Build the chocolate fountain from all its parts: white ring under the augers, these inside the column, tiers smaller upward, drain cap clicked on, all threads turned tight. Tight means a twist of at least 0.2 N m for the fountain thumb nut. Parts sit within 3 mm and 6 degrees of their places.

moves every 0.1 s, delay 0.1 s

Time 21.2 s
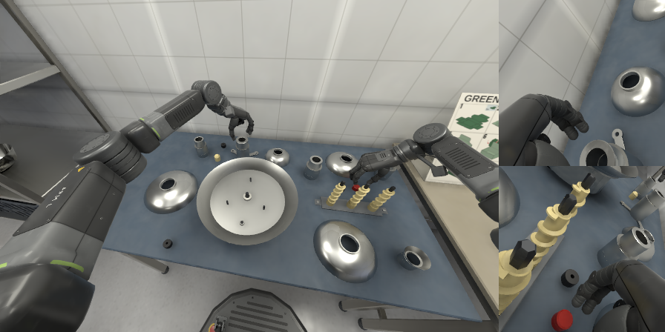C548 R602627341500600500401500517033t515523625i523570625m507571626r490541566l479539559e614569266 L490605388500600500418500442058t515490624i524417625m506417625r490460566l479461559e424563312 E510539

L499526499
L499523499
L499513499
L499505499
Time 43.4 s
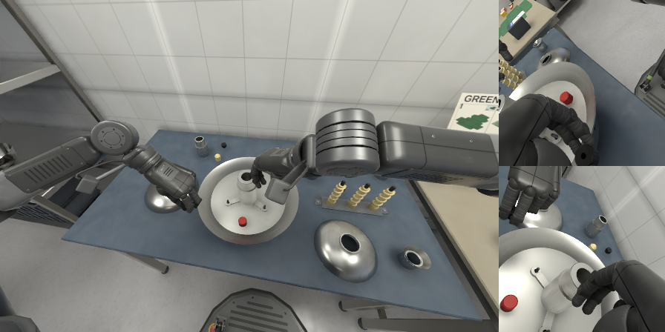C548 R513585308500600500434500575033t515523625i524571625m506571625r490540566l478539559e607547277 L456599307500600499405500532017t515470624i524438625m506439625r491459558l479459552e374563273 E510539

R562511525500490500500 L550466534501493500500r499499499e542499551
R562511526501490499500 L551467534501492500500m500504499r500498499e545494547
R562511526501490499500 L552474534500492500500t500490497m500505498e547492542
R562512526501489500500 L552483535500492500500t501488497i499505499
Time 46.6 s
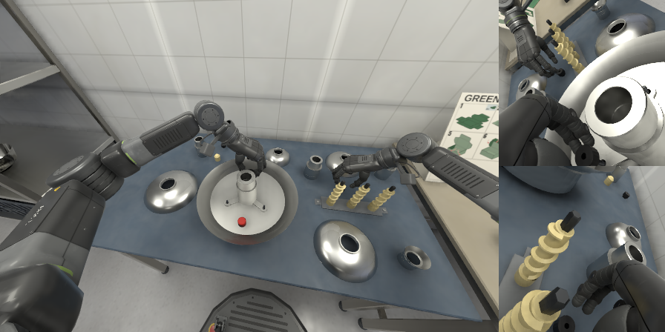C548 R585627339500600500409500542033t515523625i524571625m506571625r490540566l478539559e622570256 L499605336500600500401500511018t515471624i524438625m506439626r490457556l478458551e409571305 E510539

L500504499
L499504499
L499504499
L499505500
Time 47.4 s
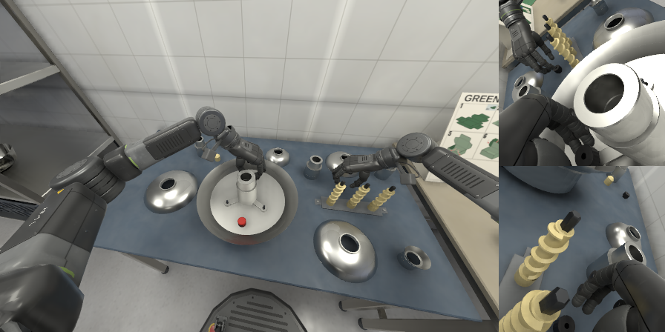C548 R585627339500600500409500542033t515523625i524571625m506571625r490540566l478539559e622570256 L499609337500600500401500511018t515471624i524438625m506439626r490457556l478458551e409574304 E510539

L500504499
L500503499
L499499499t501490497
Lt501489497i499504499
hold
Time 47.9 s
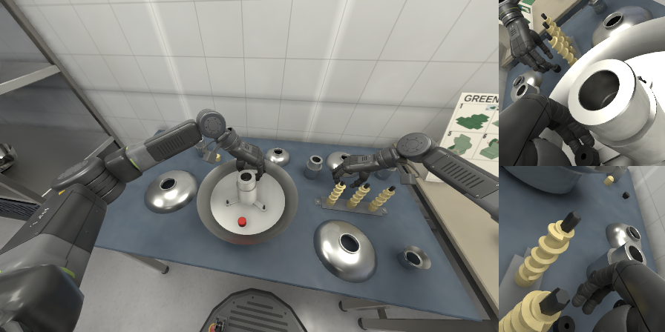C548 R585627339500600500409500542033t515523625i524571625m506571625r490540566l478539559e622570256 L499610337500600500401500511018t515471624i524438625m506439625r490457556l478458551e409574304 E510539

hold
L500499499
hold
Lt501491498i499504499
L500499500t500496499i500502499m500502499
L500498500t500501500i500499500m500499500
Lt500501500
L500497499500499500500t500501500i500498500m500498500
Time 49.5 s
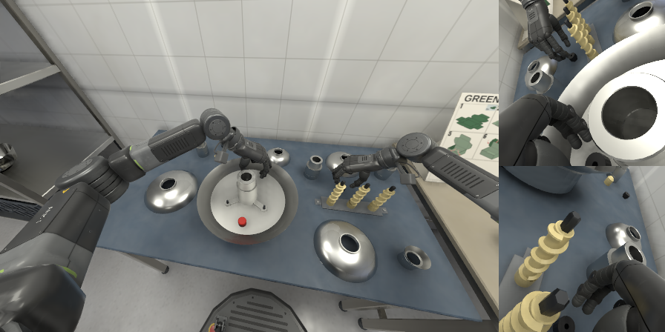C548 R585627339500600500409500542033t515523625i524571625m506571625r490540566l478539559e622570256 L503610340500600499400500495038t515483625i524431625m507430626r490459561l479461557e411574305 E510539

L516499495t500490499r500500502l500500502
L512499485t502491499r500500502
L502499478r500500502
L493499477t504498500r500500502
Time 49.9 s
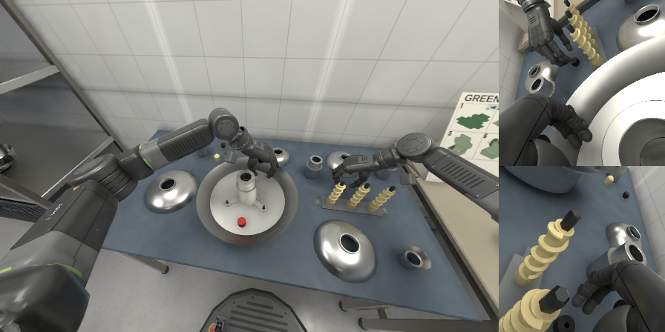C548 R585627339500600500409500542033t515523625i524571625m506571625r490540566l478539559e622570256 L509610338500600500400500495027t512472624i524431625m507430626r490459564l478461559e415575306 E510539

L484500483t504502500
L481500492t503505501
L484500504t501505501
L489500514t500506501e497496500
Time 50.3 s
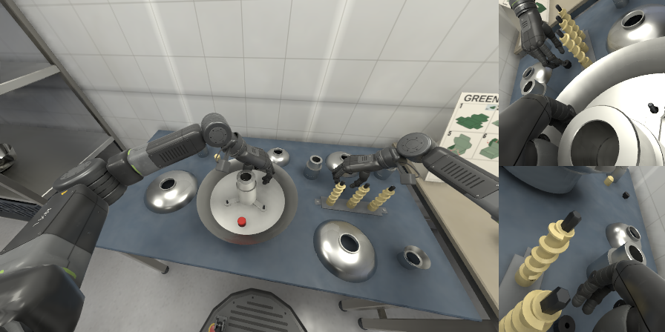C548 R585627339500600500409500542033t515523625i524571625m506571625r490540566l478539559e622570256 L503610333500600500400500495027t517472624i524431625m507430626r490459565l478461560e410575304 E510539

L498499520t498505501
L504499522t494505501
L511499518t490502500
L517500510t490494499
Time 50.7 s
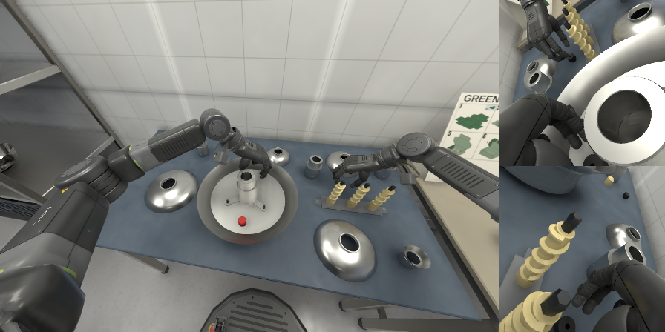C548 R585626339500600500409500542033t515523625i524571625m506571625r490540566l478539559e622570257 L503610340500600499400499495041t522486626i524431625m507430626r490459565l478461560e411574306 E510539

L518499496t492490498
L514498485t496489498
L504498478t500490499
L494499476t503494500
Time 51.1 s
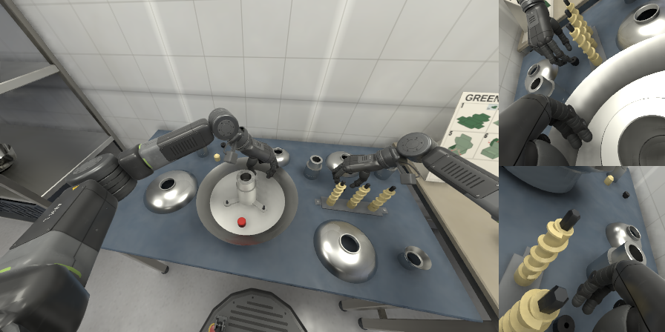C548 R585627339500600500409500542033t515523625i524571625m506571625r490540566l478539559e621570256 L508610338500600500400500495031t508476623i524431625m507430626r490459565l478461560e415574306 E510539

L485500482t506499501
L480501491t507505502
L482501504500499500500t505508502
L488501514t502510502
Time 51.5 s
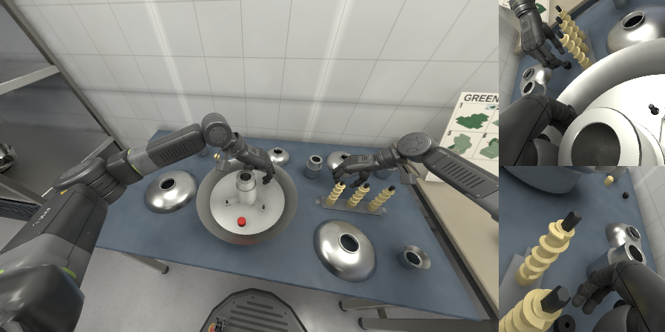C548 R585626339500600500409500542033t515523625i524571625m506571625r490540566l478539559e622570256 L503610333500600500400500495022t516467623i524431625m507430626r490459565l478461560e409575304 E510539

L496500521t499510502
L504500523t494509501
L510500519t490506501
L516500511
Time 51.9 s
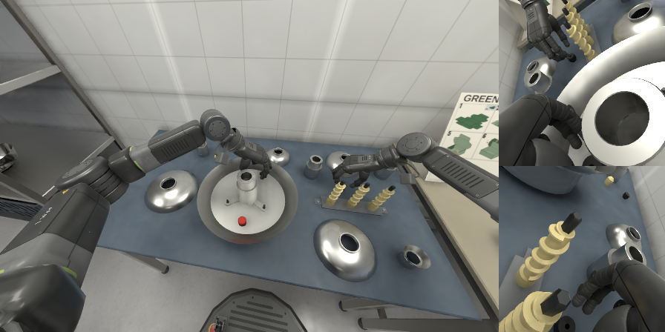C548 R585626339500600500409500542033t515523625i524571625m506571625r490540566l478539559e622570257 L503611340500600499400499494042t524487625i524431625m507430626r490459565l478461560e411575305 E510539

L517499497t490490499e511498505
L514498485t494488498e504498502
L505497478t498488498
L495498476t504490499
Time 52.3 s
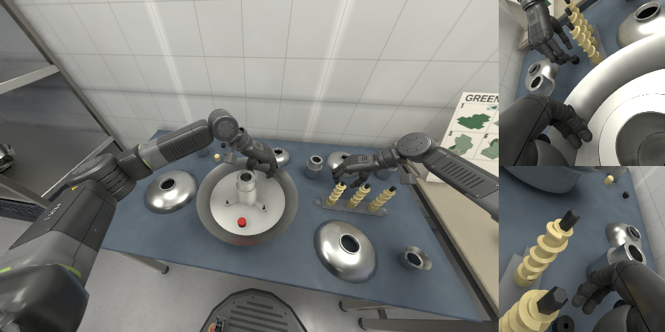C548 R585627339500600500409500542033t515523625i524571625m506571625r490540566l478539559e622570256 L508611338500600500400500494034t505480624i524431625m507430626r490459565l478461560e415574306 E510539

L486499481t510496500
L481501489t510503502
L482501503t508508503
L487501514t504511503
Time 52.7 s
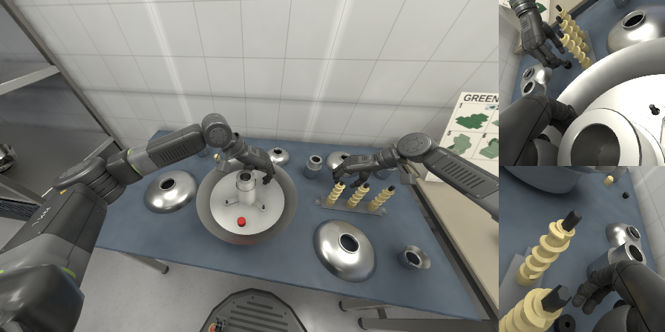C548 R585627339500600500409500542033t515523625i524571625m506571625r490540566l478539559e622570256 L504610333500600500400500495021t515466622i524431625m507430626r490459565l478461560e409575305 E510539

L495501521t500511502
L503501523t495510502
L510501519t492508501
L515501513t487502501
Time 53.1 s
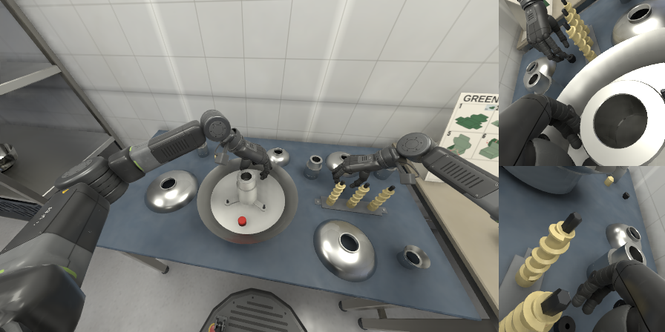C548 R585626340500600500409500542033t515523625i524571625m506571625r490540566l478539559e622570257 L503611339500600499400499494040t529485625i524431625m507430626r490459565l478461560e411575306 E510539

L517500499t487491499
L515498487t489484499
L510498484t495483498
Lt502484499
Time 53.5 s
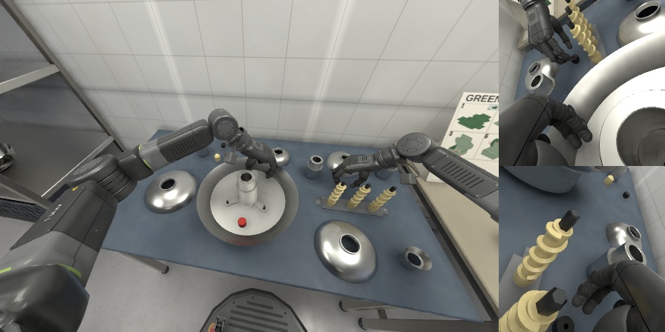C548 R585627339500600500409500542033t515523625i524571625m506571625r490540566l478539559e622570256 L508611338500600500400500494038t506483624i524431625m507430626r490459565l478461560e415575306 E510539

Lt507489499
Lt507495500
L499499499t505501500
Lt503505501
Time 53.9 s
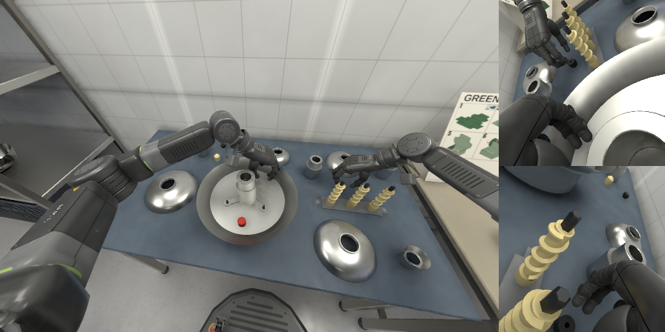C548 R585626339500600500409500542033t515523625i524571625m506571625r490540566l478539559e622570256 L509611337500600500400500495025t512470623i524431625m507430626r490459565l478461560e415575307 E510539

L498498497t502506501
L496498495t501506501
L495498493t502506501
L494499493t502508501
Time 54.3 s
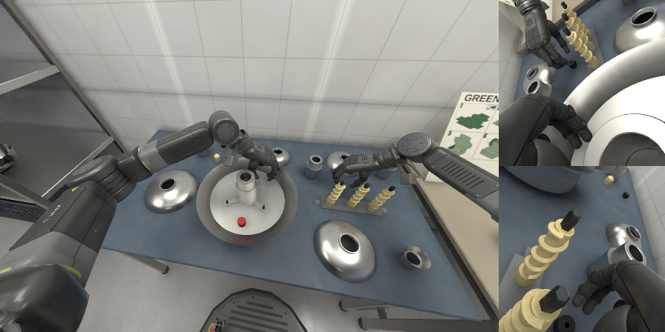C548 R585627339500600500409500542033t515523625i524571625m506571625r490540566l478539559e621570256 L508611336500600500400500495026t514471623i524431625m507430626r490459565l478461560e414575306 E510539

L493500494t502509502
L493500495t501510502
L493501496t500510502
L492501496t499510501
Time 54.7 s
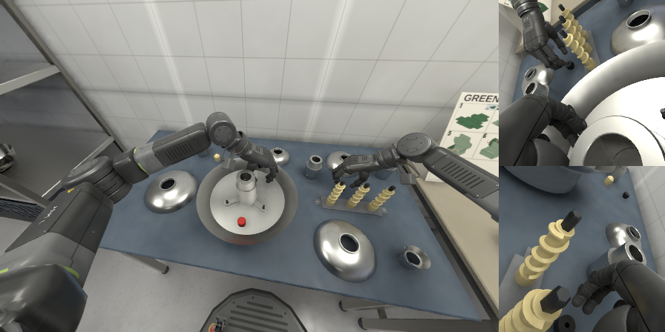C548 R585627339500600500409500542033t515523625i524571625m506571625r490540566l478539559e621570256 L507610334500600500400500495028t517473624i524431625m507430626r490459565l478461560e412575306 E510539

L491501497t498510501e493497497
L492500498t497508500
L492499499t496506500
L493499499t496502500
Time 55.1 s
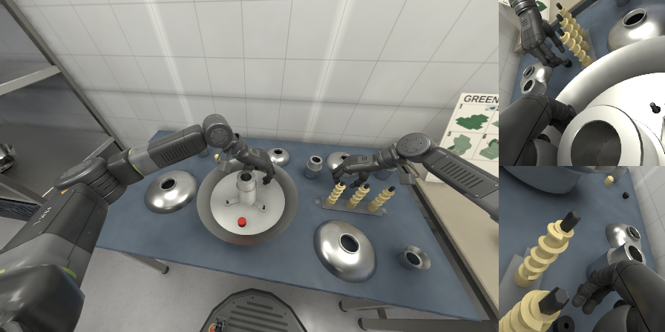C548 R585627339500600500409500542033t515523625i524571625m506571625r490540566l478539559e622570257 L504611333500600500400500494037t517482625i524431625m507430626r490459565l478461560e410575305 E510539

L493499501t498496500
L495499502t500494500
L495499504t501494499
L496499505t501495499
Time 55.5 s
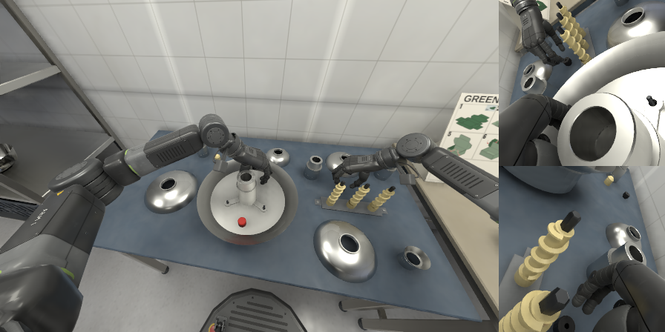C548 R585627339500600500409500542033t515523625i524571625m506571625r490540566l478539559e622570256 L502611334500600500400500494035t515480625i524431625m507430626r490459565l478461560e408575304 E510539

L497499506t499496499
L499499506t497497499
L500498507t496497499
L501498507t495496499
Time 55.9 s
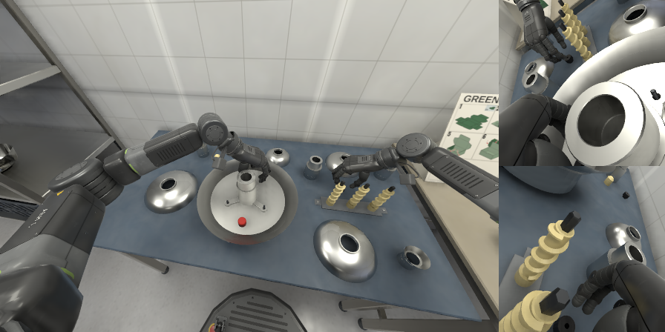C548 R585627339500600500409500542033t515523625i524571625m506571625r490540566l478539559e622570257 L501611336500600500400500494034t518479625i524431625m507430626r490459565l478461560e408575304 E510539

L502498507t494494499
L503498507t494492499
L504498506t494491499
L505498505t494490499
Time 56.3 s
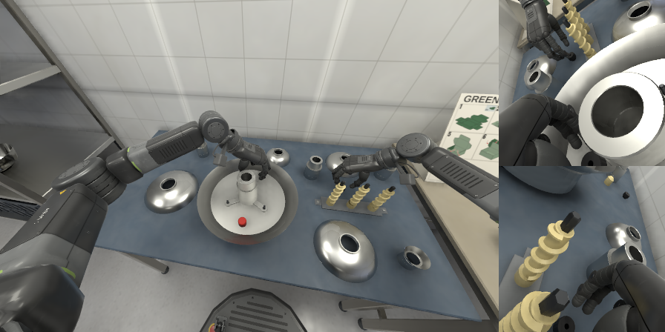C548 R585627339500600500409500542033t515523625i524571625m506571625r490540566l478539559e622570257 L502611338500600500400500494036t516481625i524431625m507430626r490459565l478461560e410574304 E510539

L506498505t495488498
L507498504t497487498
L507499502
L506499501t503495499
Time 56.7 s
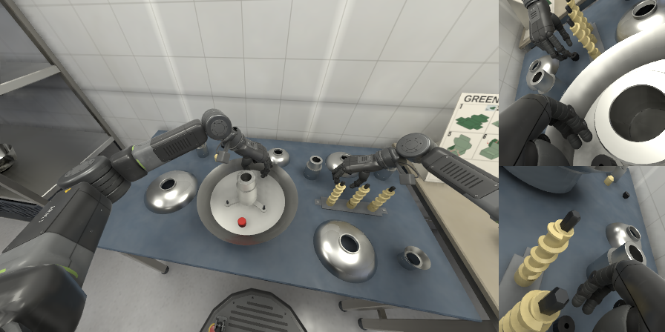C548 R585627339500600500409500542033t515523625i524571625m506571625r490540566l478539559e622570256 L504611340500600500400500494027t510472623i524431625m507430626r490459565l478461560e412574305 E510539

L505499500t504501500
L505499499t504506501
L505499498t503507501
L505499496t502506501
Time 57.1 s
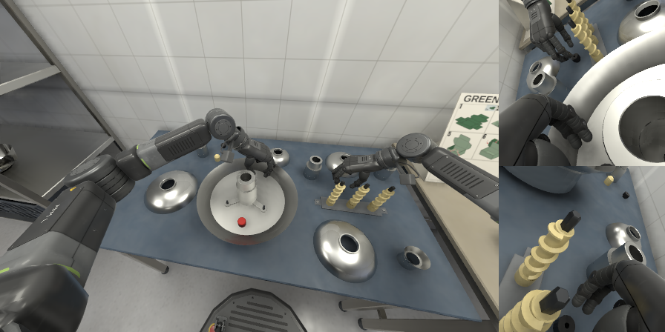C548 R585627339500600500409500542033t515523625i524571625m506571625r490540566l478539559e622570256 L506611341500600500400500494027t513473624i524431625m507430626r490459565l478461560e414574306 E510539

L504499494t503504501
L503499493
L502499492t505501501
L501500491t507500501
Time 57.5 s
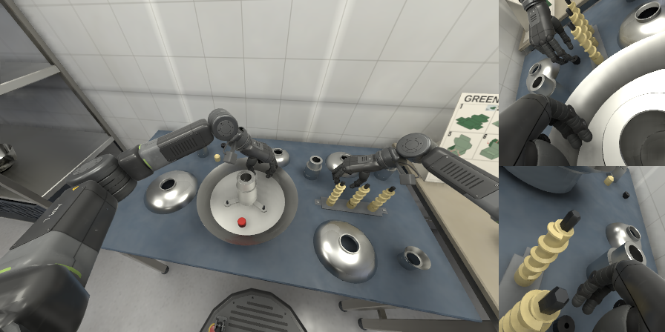C548 R585627339500600500409500542033t515523625i524571625m506571625r490540566l478539559e622570256 L508611340500600500400500495033t510478624i524431625m507430626r490459565l478461560e415574306 E510539

L501500490t509499501
L500500489499500500500t512499501
L497501490t511503501
L495501491t511505501
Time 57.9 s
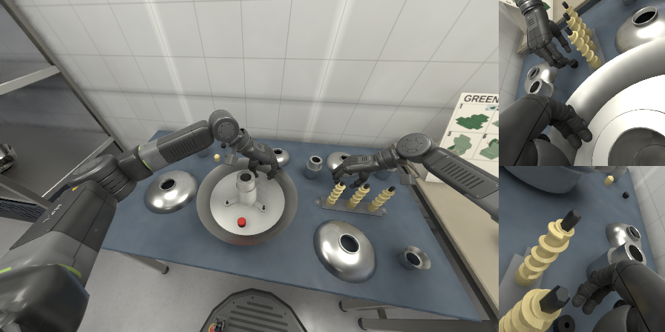C548 R585627339500600500409500542033t515523625i524571625m506571625r490540566l478539559e621570256 L508610337500600500400500495027t513472624i524431625m507430626r490459565l478461560e414575306 E510539

L494501493t506506500
L494501494t503507500
L494500495t499506500
L494499496t497504500
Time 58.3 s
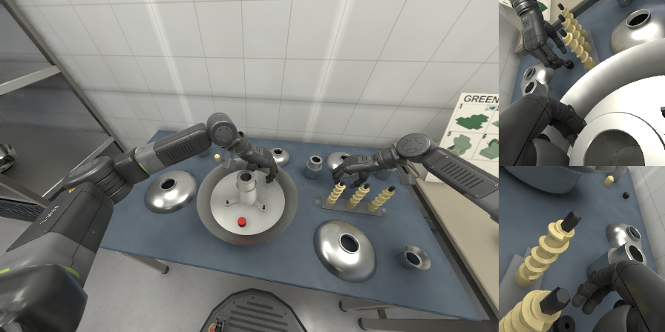C548 R585627339500600500409500542033t515523625i524571625m506571625r490540566l478539559e622570256 L507611334500600500400500495031t523477624i524431625m507430626r490459565l478461560e413575306 E510539

L494499496t495503501
L494499496t494501500
L493499497t495500500
L493499498t495499500
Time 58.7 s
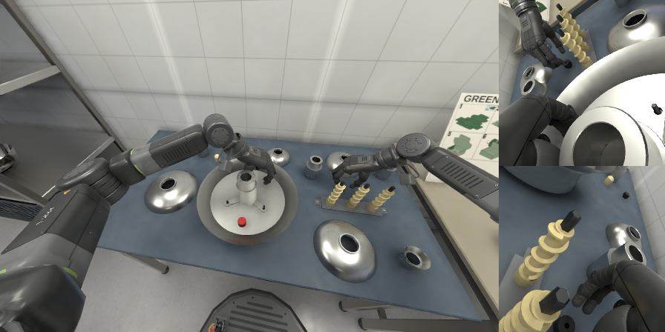C548 R585627339500600500409500542033t515523625i524571625m506571625r490540566l478539559e622570256 L505611333500600500400500495034t518479625i524431625m507430626r490459565l478461560e411575305 E510539

L493499499t496499500
L494499501t497499500
L494499503t497499500
L495499505
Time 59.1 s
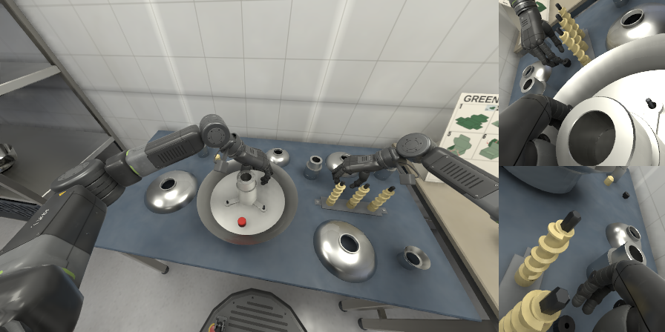C548 R585627339500600500409500542033t515523625i524571625m506571625r490540566l478539559e622570257 L503611333500600500400500495032t516477625i524431625m507430626r490459565l478461560e409575304 E510539

L496499506
L497499508
L497499508t493503500
L498499509t491503500
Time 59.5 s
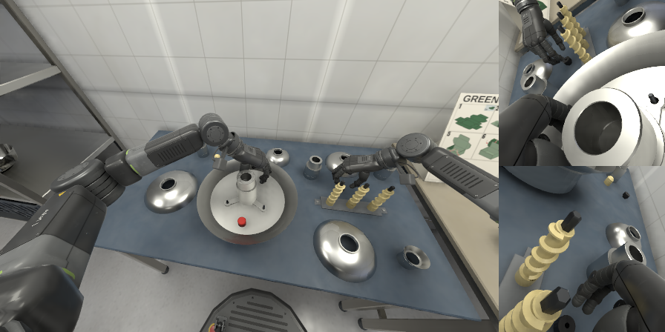C548 R585627339500600500409500542033t515523625i524571625m506571625r490540566l478539559e621570257 L502611335500600499400500495029t521475625i524431625m507430626r490459565l478461560e408575304 E510539

L499499510t488503500
L498499499t486503499
Lt483502499
Lt484501499
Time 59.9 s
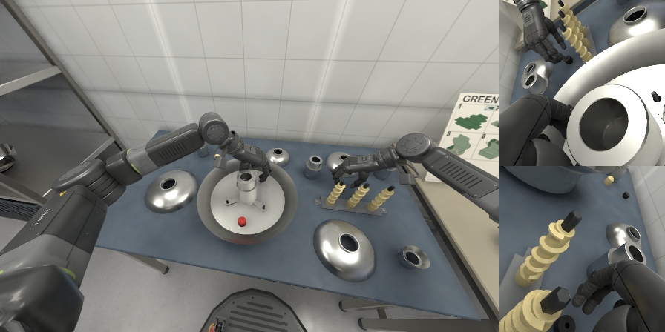C548 R585627340500600500409500542033t515523625i524571625m506571625r490540566l478539559e621570257 L502611335500600499400500494031t519476625i524431625m507430626r490459565l478461560e409575304 E510539

Lt487502499
Lt487501499
Lt487501499
L497495503
L497488502501500499500t487501498
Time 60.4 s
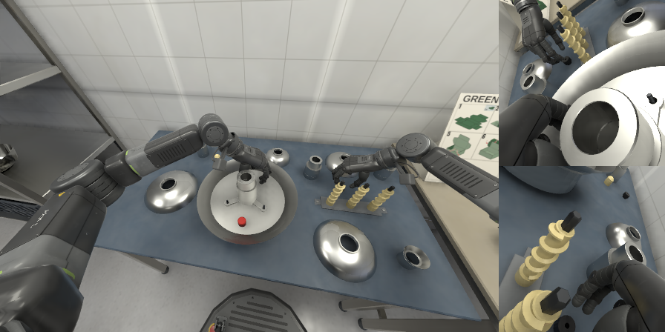C548 R585627340500600500409500542033t515523625i524571625m506571625r490540566l478539559e621570257 L502611334500600499400500495031t516477624i524431625m507430626r490459565l478461560e408576304 E510539

L496484502502494499500
L495487502501483499500
L493494503501472500500t503498501
L492499505500468500500t509499502
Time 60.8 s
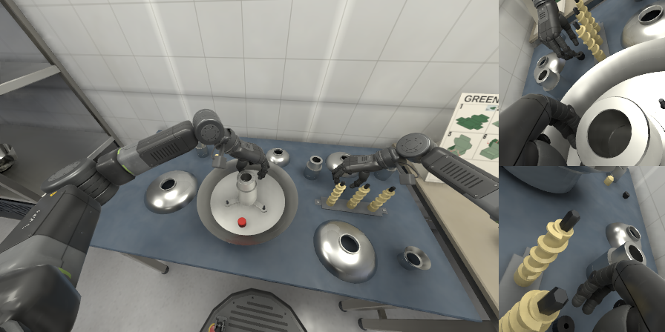C548 R585627339500600500409500542033t515523625i524571625m506571625r490540566l478539559e622570256 L500607335501600500402501480033t504478623i524431625m507430626r490459565l478461560e406574303 E510539

L493504504500472500500t510499502
L495511503500483500500
L498513501t503499500
L500508499
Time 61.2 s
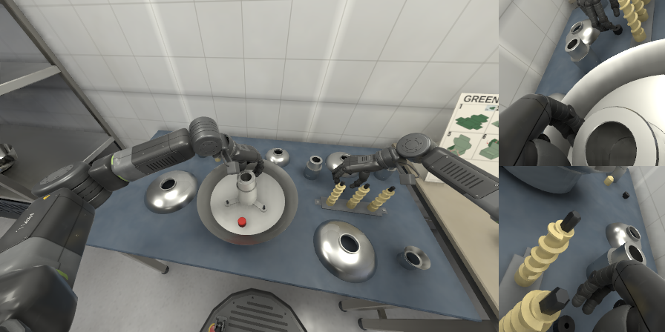C548 R585627339500600500409500542033t515523625i524571625m506571625r490540566l478539559e622570257 L498610337500600501414500450032t514477625i524431625m507430626r490459565l478461560e403574301 E510539

L500502499
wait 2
Lt501498500m500502500
Lt501494500i500504501m500506500
hold
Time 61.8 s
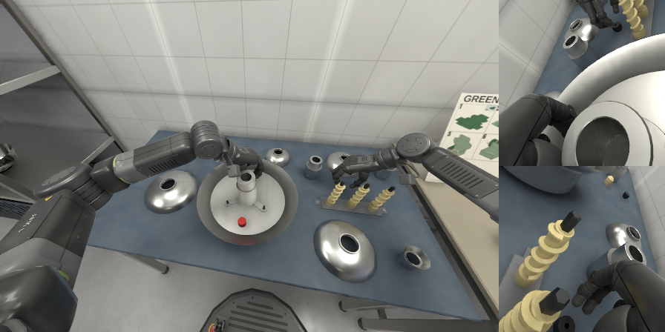C548 R585627339500600500409500542033t515523625i524571625m506571625r490540566l478539559e622570256 L498611337500600501414501450030t515476625i524431625m507430626r490459565l478461560e403575301 E510539

Lt500495500i500505500m500506500
Lt500495500i500507500m500506500
Li500503500m500506500
Lt500497499i499504499m500502499
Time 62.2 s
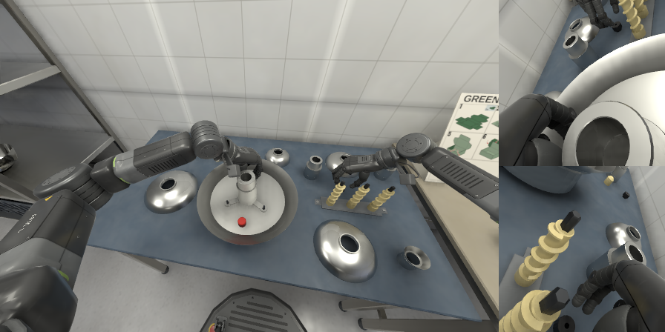C548 R585627339500600500409500542033t515523625i524571625m506571625r490540566l478539559e622570256 L498611337500600501414501450018t515470625i524435626m507438626r490459565l478461560e403575301 E510539

Lt501485495i498509497m499507496r500500499l501500498
Lt503474490i498514495m499512494r500500497
Lt503470487i498517494m499514493l501500497
Lr500500497
L500499497500506500500t503470487i497518493m499514493r500500497l500500498
L501499496499514500500l500500498
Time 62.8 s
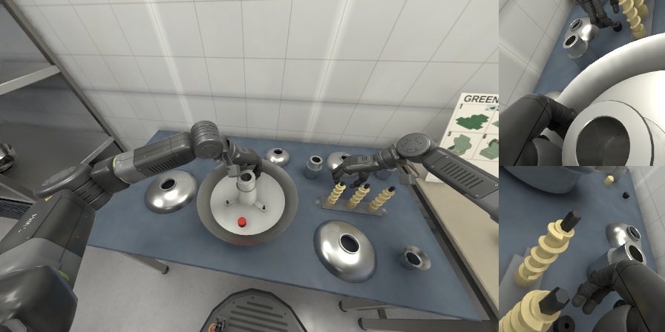C548 R585627339500600500409500542033t515523625i524571625m506571625r490540566l478539559e622570256 L498611337500600501414500450014t515467624i525436626m506440625r490459562l479461557e403575300 E510539

L502499496499519500500r500500497l500500498
L501499496499521500500
L501499496500521500500m500513494r500499497l500499498
L501499496500521500500e506498504
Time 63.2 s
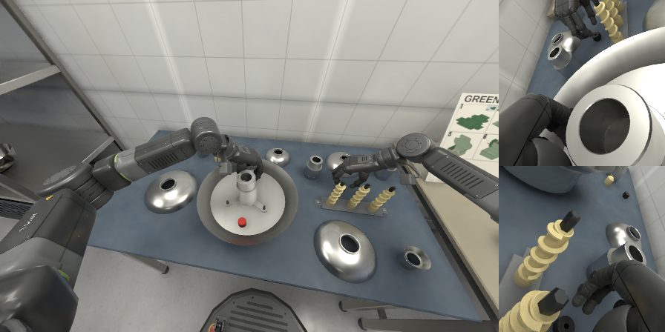C548 R585627339500600500409500542033t515523625i524571625m506571625r490540566l478539559e622570256 L498611337500600500405500469014t516467624i525437626m505440625r490460559l479461554e404575301 E510539

L501499496500521500500e507498505
L501499496500521500500r499499498l500499498
L501499496499517500500
L501499495499512500500
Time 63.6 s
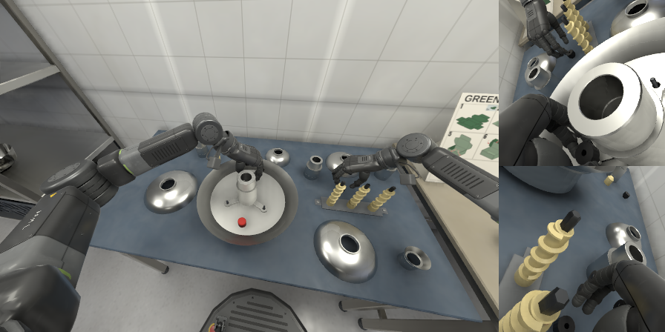C548 R585627339500600500409500542033t515523625i524571625m506571625r490540566l478539559e622570256 L498611337500600501400500496013t518467624i525437626m504442624r490458557l479459552e406574302 E510539

L500499495499509500500t498471487m501511495r500499499l500499499
L500499495500508500500
L500499495500508500500
L500499495500508500500t496471488
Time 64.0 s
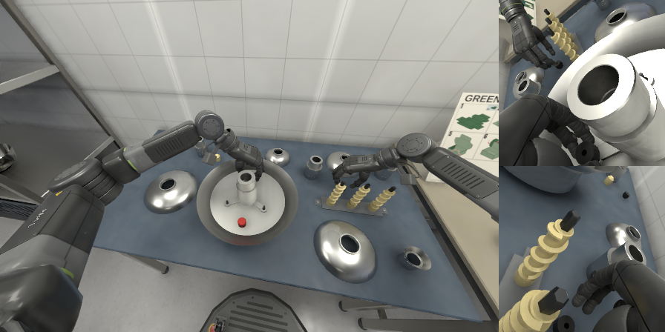C548 R585627339500600500409500542033t515523625i524571625m506571625r490540566l478539559e622570256 L498611337500600500400500509013t519467624i524436626m504442624r490457556l478458551e408574303 E510539

L500499495499508500500
L500499495499508500500
L500499495499508500500
L500499495499508500500
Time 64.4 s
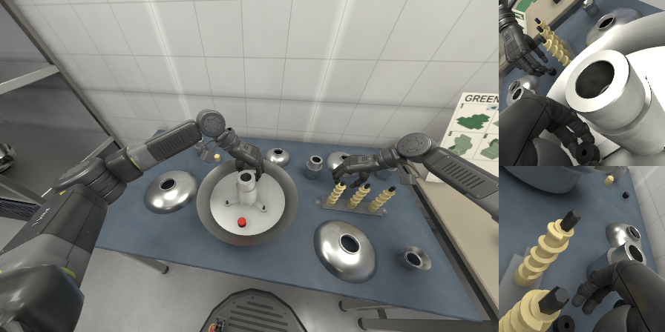C548 R585627339500600500409500542033t515523625i524571625m506571625r490540566l478539559e622570256 L498611337500600501402500518013t519467624i524436626m504442625r490457555l478458551e410575304 E510539

L500499495499508500500t495471487
L500499495500508500500
L500499495500508500500
L500499495499508500500
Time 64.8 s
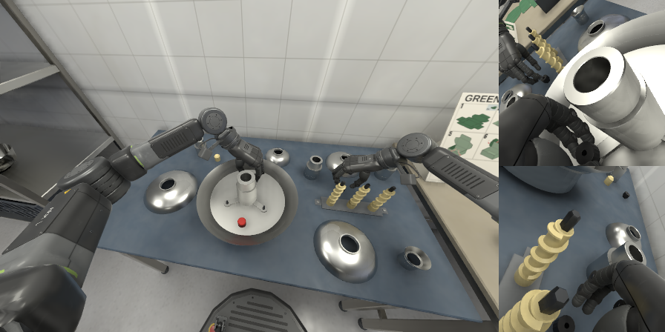C548 R585627339500600500409500542033t515523625i524571625m506571625r490540566l478539559e622570256 L498611337500600500404500527013t519467624i524436626m504442625r490457555l478458551e411575304 E510539

L500499495499508500500t493471487
L500499495499508500500
L499499495500508500500
L499499495500509500500
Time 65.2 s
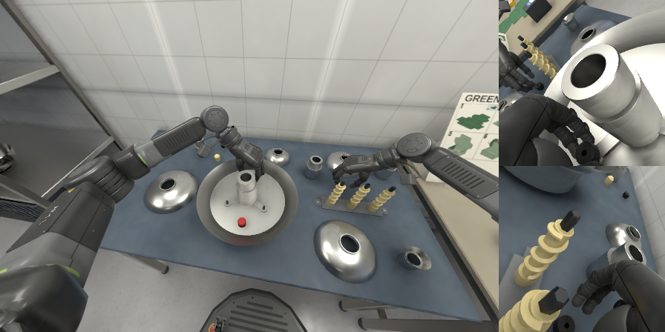C548 R585627339500600500409500542033t515523625i524571625m506571625r490540566l478539559e622570256 L498611337501600500406501535013t518467624i524437626m504442625r490457555l478458551e413575305 E510539

L499499495500509500500
L499499499500498500500t492471487
hold
hold
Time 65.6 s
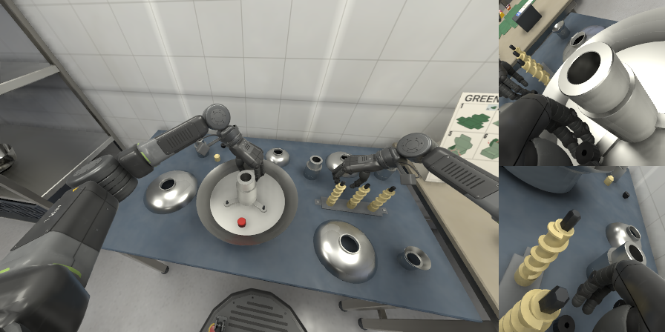C548 R585627339500600500409500542033t515523625i524571625m506571625r490540566l478539559e622570256 L498611337501600501409500540013t518467624i525436626m504442625r490457555l478458551e414575306 E510539

hold
hold
R499507499 Lt491471487m501511495
R499514498
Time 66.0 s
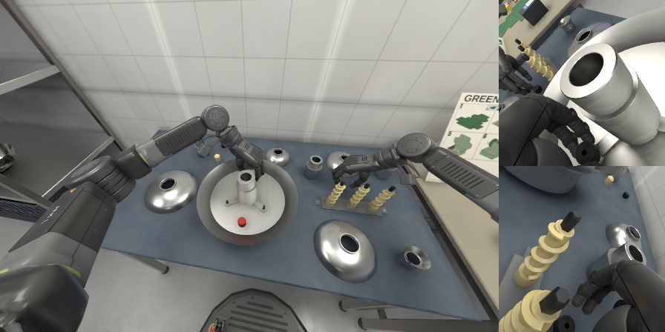C548 R585627339500600500409500542033t515523625i524571625m506571625r490540566l478539559e622570256 L498611337501600501407500537013t517467624i525436626m504441625r490457555l478458551e414575306 E510539

R499518498
R499514499
R499509499
hold
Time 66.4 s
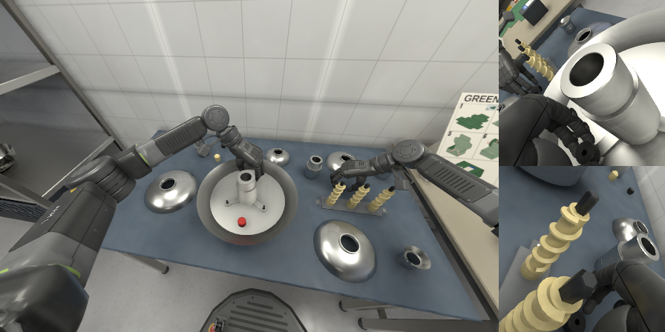C548 R585633339500600500409500542033t515523625i524571625m506571625r490540566l478539559e621573256 L498611337501600501407500537013t517467624i525436626m505441625r490457555l478458551e414575306 E510539

hold
hold
Rt500506500i500496500m500495500 Lt494485494i498510497m501506497
Lt500501500i500501500m500501500
Rt500506500i500496500m500495500 Li500499500m500499500
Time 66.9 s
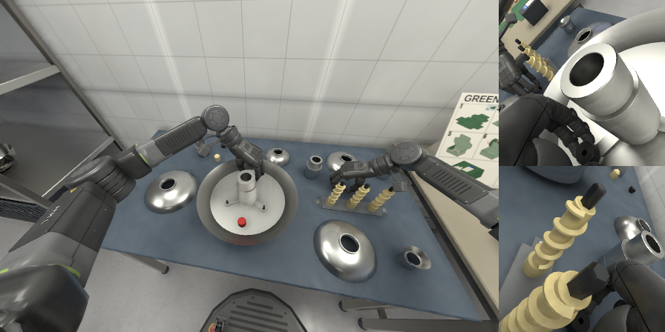C548 R585634339500600500409500542028t515526625i524569625m506568625r490540566l478539559e621574256 L498611337501600501407500537014t518467624i525436626m505441625r490457555l478458551e414575306 E510539

Rt500505500i500496500m500495500 L499499498t499501500i500499500m500498500
Rt500505500i500496500m500495500 Lt499501500i500498500m500497500
Rt499500500i500496500m500499500 Lt499502500i500498500m500497500
Ri500496500 Lt498509500i499492499m500489500r500501504l500502503
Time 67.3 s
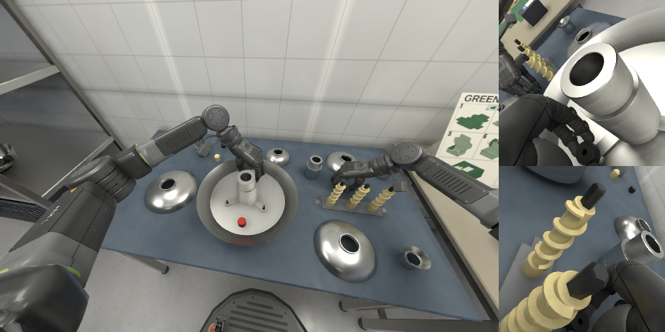C548 R585634339500600500409500542019t516530625i524564625m506564626r490540566l478539559e621574256 L498611337501600501407500538019t518470624i525433626m505439625r490457555l478458551e414575306 E510539

Ri500495500m500501499 Lt497508500i499494499m501488500l500501503
Ri500495500 Li499498500m502489500r500502507l501503504
Rt501506499i500499500m500498500 Lt499501500m502497500r500501504l501501505
Rt501510497i499499499m500496499r500500498l501500498 Lm501501500l500500503
